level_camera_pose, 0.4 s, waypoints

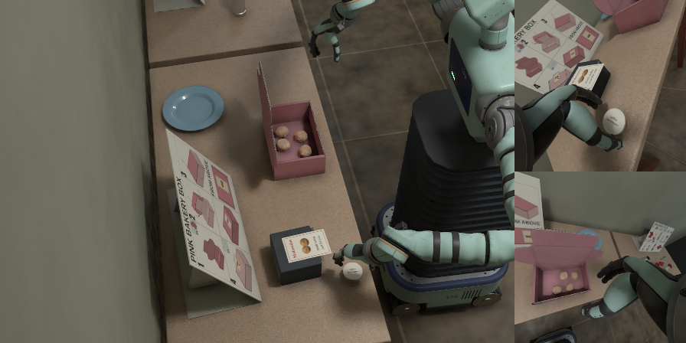R 118 1144 1261, 8 96 -26, -76 23 61, 53, tips 12 6 105, 18 73 105, 3 72 105. L 174 1427 794, 10 99 5, 94 -7 -34, 66, tips 13 0 104, 17 -79 105, 3 -78 105. Base. Camera 1496, -4 79 61, 100 6 0
R529786565508596474424523561053t500500500i500500500m500500500 L544857448510599505594493466066t500500500i500500500m500500500 B500500500

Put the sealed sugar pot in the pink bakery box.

R530786565508596474424523561055i500500501 L543868449510599505594493466065t500499500 B501500500
